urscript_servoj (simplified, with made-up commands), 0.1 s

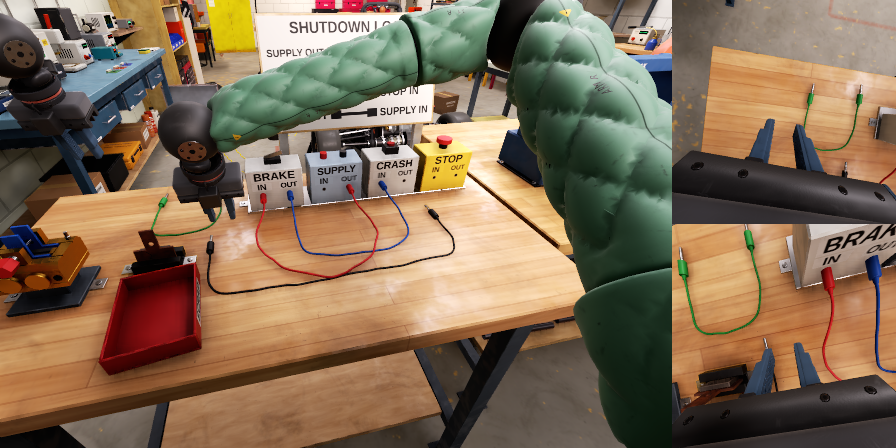R joints 115 25 -110 113 -95 73 -87, 723 33 81, 35 -3 -94, -8 -100 0, 28. L joints 109 48 -98 96 -89 79 -142, 879 272 181, 32 -6 -95, -17 -98 0, 27. Torso joints 586. Camera 147 -24 441, 77 -25 -59, -31 -95 1
right: servoj([1.9996, 0.4284, -1.9216, 1.9747, -1.6530, 1.2790, -1.5146])
right: rq_move(190)
left: servoj([1.9027, 0.8458, -1.7128, 1.6798, -1.5507, 1.3860, -2.4773])
left: rq_move(192)
set_torso([0.586])

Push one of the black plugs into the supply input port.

right: servoj([1.9831, 0.3799, -1.9110, 1.9888, -1.6601, 1.2823, -1.4553])
left: servoj([1.9031, 0.8446, -1.7128, 1.6799, -1.5510, 1.3866, -2.4763])
